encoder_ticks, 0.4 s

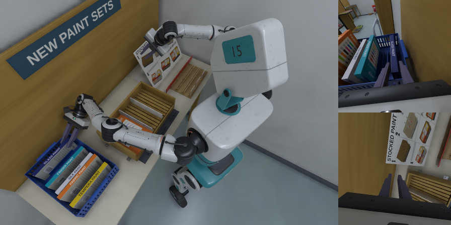R joints 113 10 -91 72 -93 74 -46, 615 39 328, 53 22 -82, -76 -31 -57, 22. L joints 87 37 -117 41 61 -94 -62, 517 630 93, -29 77 -57, 94 35 0, 33. Torso joints 395. Base. Camera -85 469 1057, 38 -36 -85, -62 -78 5
3337,2159,1017,2873,994,2889,1523,22,3042,2474,714,2516,2743,975,1348,33,395,0,0,2048

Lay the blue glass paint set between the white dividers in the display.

3337,2159,1017,2873,994,2889,1523,22,3042,2474,714,2517,2742,974,1348,18,395,0,0,2048
